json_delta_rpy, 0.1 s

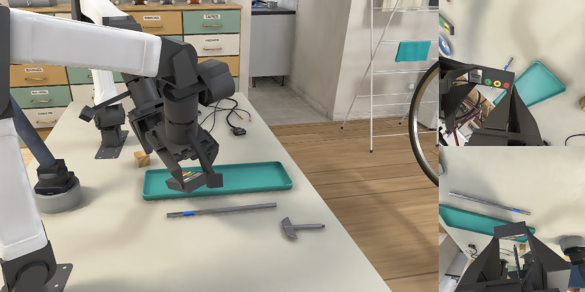R 322 -111 122, -4 40 -92, -85 -49 -17, 54. L 221 -17 141, 36 -31 -88, -40 80 -45, 3. Camera 334 -670 477, 6 89 -46, 100 -7 0

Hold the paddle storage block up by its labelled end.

{"right": {"grip": 0.58}, "left": {"position": {"x": 1.7, "y": -2.0, "z": -2.4}, "rotation": {"roll": 0.0, "pitch": 0.0, "yaw": -0.4}, "grip": 0.00}}
